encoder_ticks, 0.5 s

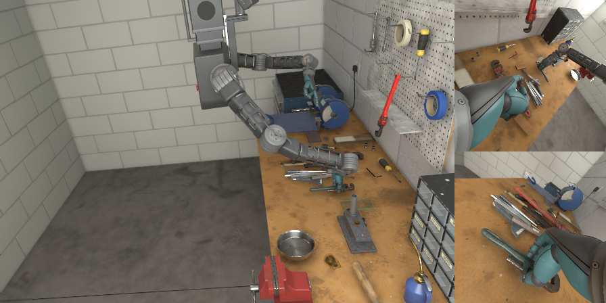R joints 32 39 -35 47 91 -74 -102, 512 -388 38, -1 0 -100, 11 99 0, 30, tips 15 20 124, 20 65 126, 4 65 125, -13 66 120. L joints 64 35 -67 91 106 -80 40, 452 27 360, -79 -33 -51, -60 54 59, 0, tips 25 -84 87, 27 -144 97, 5 -40 64, -10 -37 59. Torso joints 693. Camera -38 -1742 1061, 3 88 -48, 99 -9 -11
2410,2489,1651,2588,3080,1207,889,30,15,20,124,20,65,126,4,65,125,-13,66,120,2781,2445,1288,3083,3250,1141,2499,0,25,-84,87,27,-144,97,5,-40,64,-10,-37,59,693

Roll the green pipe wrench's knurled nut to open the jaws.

2423,2470,1648,2545,3076,1210,863,16,17,52,115,20,48,120,4,61,124,-12,61,119,2781,2444,1288,3082,3250,1141,2499,0,25,-84,86,27,-143,97,5,-40,64,-10,-37,59,694
